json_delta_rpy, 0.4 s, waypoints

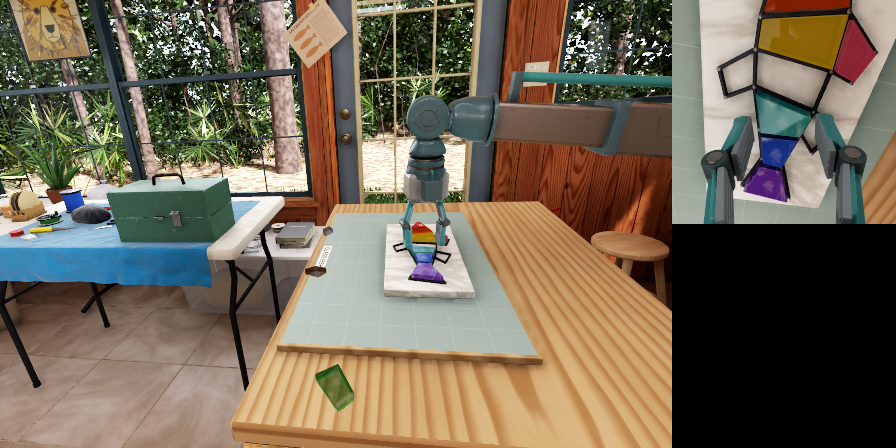R 770 -170 61, 0 0 -100, -100 -4 0, 51. Base. Camera 944 466 346, -1 -93 -36, -100 3 -6

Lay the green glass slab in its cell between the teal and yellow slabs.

{"arm": {"position": {"x": 39.2, "y": 65.6, "z": 12.7}, "rotation": {"roll": 0.1, "pitch": 0.4, "yaw": 27.1}, "grip": 0.74}, "base": {"forward": 0.0, "left": 0.2, "turn_left": 0.0}}
